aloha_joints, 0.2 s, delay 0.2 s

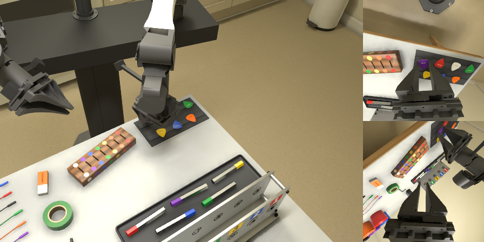R joints 7 10 122 -2 61 37, 473 -144 142, 61 56 -56, 1 70 71, 14. L joints 28 62 42 76 90 57, 468 44 37, -1 0 -100, -49 87 1, 26. Camera 1039 -135 709, -58 30 -76, 39 92 6
[0.483, 1.086, 0.731, 1.331, 1.571, 0.997, 0.35, 0.119, 0.173, 2.126, -0.040, 1.065, 0.654, 0.19]

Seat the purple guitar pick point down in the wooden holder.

[0.481, 1.081, 0.714, 1.314, 1.460, 1.123, 0.34, 0.212, 0.258, 2.048, -0.077, 1.144, 0.717, 0.19]
